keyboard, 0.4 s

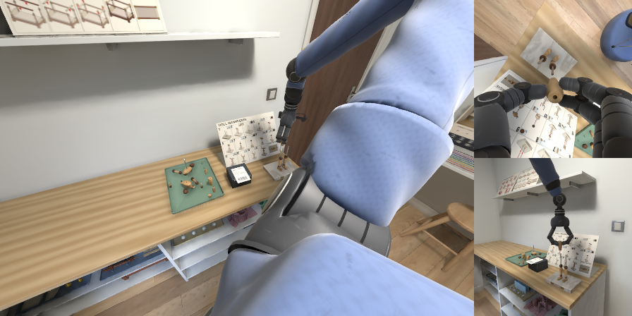R 255 486 730, 0 100 0, -48 0 -88, 16, tips 0 -20 158, 15 18 160, -15 19 160. Base. Head -56 40. Camera 725, 0 64 76, 100 0 0

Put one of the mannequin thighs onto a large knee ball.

> d10 f8 s1 k2 j2 x15
